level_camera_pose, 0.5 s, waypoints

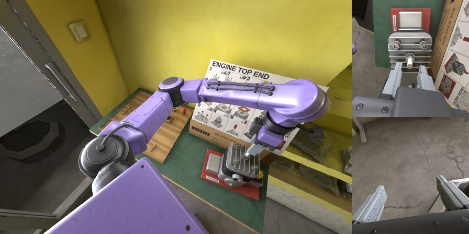R 83 1003 -390, -61 57 -55, -68 0 74, 94. L 263 401 205, 0 100 0, 52 0 85, 31. Base. Head 48 50. Camera 1489, 0 77 64, 100 0 0
R521751152439557445432500574094 L566600301500600500552500585031 B500500500 E500500

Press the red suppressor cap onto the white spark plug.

L543600319500600500515500599031
